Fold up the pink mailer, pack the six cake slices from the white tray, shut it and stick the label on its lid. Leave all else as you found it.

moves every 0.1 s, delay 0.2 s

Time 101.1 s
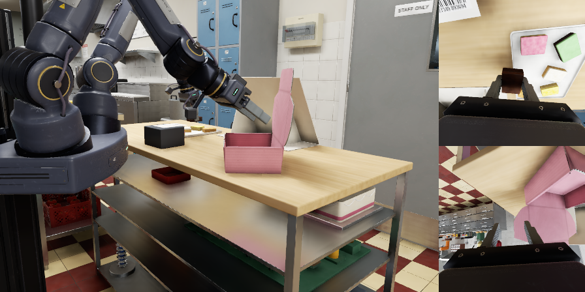C512 R520526448575558531461500592053e434430452 L469547611521597512451500587041e419433566

L537489442500517500500
L538489441500517500500
L538489441500517500500
L537490440500517500500
L535491441499516500500
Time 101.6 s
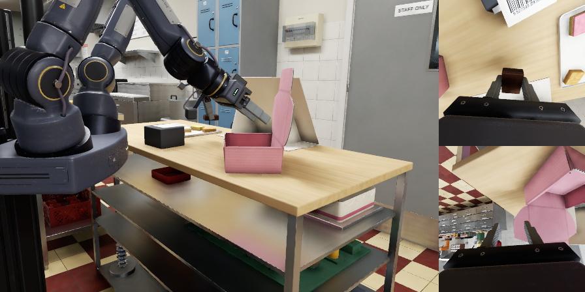C512 R520526448575558531461500592053e434430452 L488542581523597505479499598041e422430557

L530493441499512500500
L527495439
L522498438500502499500
L522499434
L521499434
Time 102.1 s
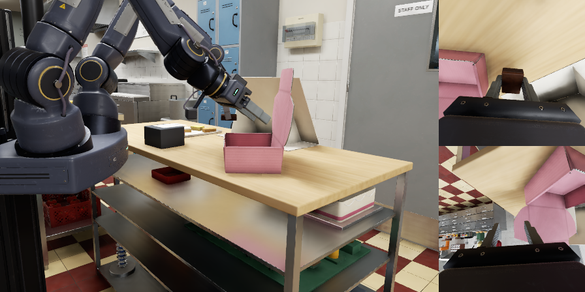C512 R521526448575558531461500592053e434430452 L505538551523597500502500600041e431430549

L521499432
L521499433
L521500434
L521500433
L521502435
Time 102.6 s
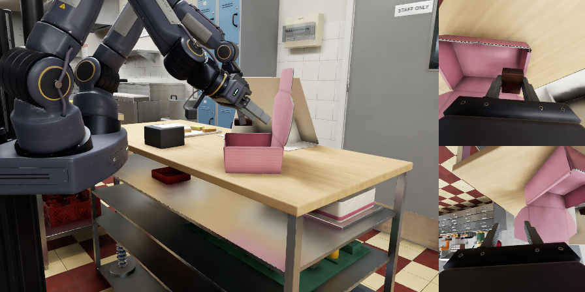C512 R520526448575558531461500592053e434430452 L516538517524597500502500600041e442432531

L521516443
L519534457
L514549476
L509552492
L504543501
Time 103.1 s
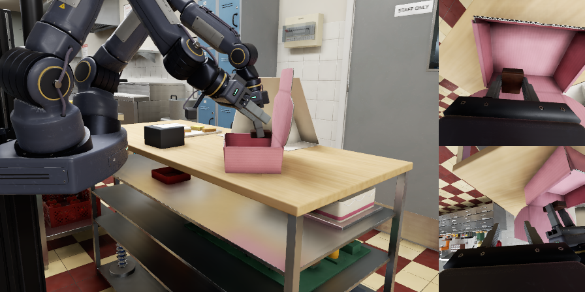C512 R520526447575558531461500592053e434430452 L526545487524597500502500600041e454442511

L501533502
L499517501
hold
hold
hold
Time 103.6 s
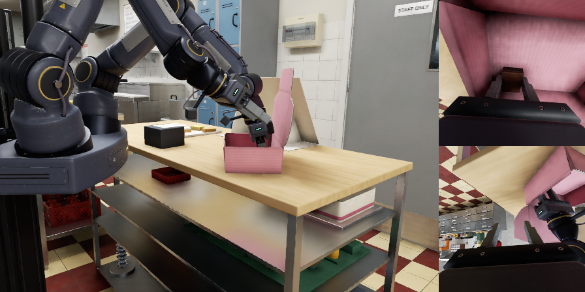C512 R520526448575558531461500592053e434430452 L529564484524597499502500600041e462453506

L498504501500500501514
L498504501500500501512
hold
hold
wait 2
L499496500
